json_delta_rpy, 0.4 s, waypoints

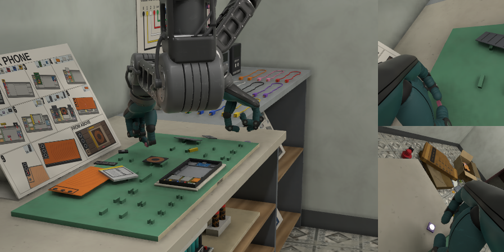R 102 -308 28, -4 6 -100, -85 -52 0, 9, tips 17 30 106, 18 64 107, 6 43 75, -10 40 66. L 280 -92 31, -10 2 -99, -73 68 8, 4, tips 18 -33 107, 18 -59 108, 7 -44 67, -10 -41 59. Base. Camera -337 1139 419, 37 -90 -24, -93 -38 -1

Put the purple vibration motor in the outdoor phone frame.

{"right": {"position": {"x": -0.8, "y": -1.8, "z": -4.4}, "rotation": {"roll": -0.1, "pitch": -0.1, "yaw": 1.0}, "thumb": {"thumb_x": 0.1, "thumb_y": -0.3, "thumb_z": -0.8}, "index": {"index_x": -0.1, "index_y": 0.0, "index_z": 0.0}, "middle": {"middle_x": -0.1, "middle_y": 0.1, "middle_z": 0.2}, "ring": {"ring_x": 0.9, "ring_y": -0.6, "ring_z": 0.2}}, "left": {"position": {"x": 0.0, "y": 0.0, "z": 2.0}, "grip": 0.01, "thumb": {"thumb_x": -0.7, "thumb_y": -3.2, "thumb_z": -1.7}, "index": {"index_x": 0.1, "index_y": 3.1, "index_z": -1.4}, "middle": {"middle_x": 0.0, "middle_y": 0.0, "middle_z": -0.2}, "ring": {"ring_x": 0.0, "ring_y": -0.1, "ring_z": 0.0}}, "base": {"forward": 0.0, "left": 0.4, "turn_left": 0.0}}
